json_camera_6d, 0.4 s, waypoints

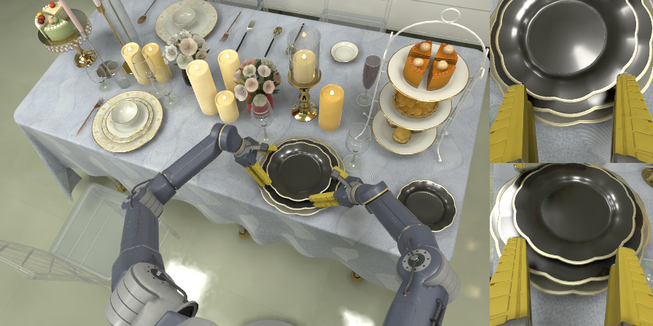R 277 81 1322, -47 -9 88, 65 -71 28, 110. L 96 16 1395, 70 43 57, -18 88 -44, 110. Camera 1278, -14 -47 -87
{"right": {"position": [0.277, 0.081, 1.322], "rotation": [-0.596, -0.701, -0.392, 0.651, -0.708, 0.276], "gripper": 0.110}, "left": {"position": [0.096, 0.016, 1.395], "rotation": [0.691, -0.205, -0.693, -0.182, 0.879, -0.441], "gripper": 0.110}}

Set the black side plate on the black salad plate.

{"right": {"position": [0.358, 0.113, 1.254], "rotation": [-0.588, -0.751, -0.302, 0.713, -0.657, 0.245], "gripper": 0.110}, "left": {"position": [0.166, 0.050, 1.315], "rotation": [0.695, -0.157, -0.702, -0.238, 0.871, -0.430], "gripper": 0.110}}
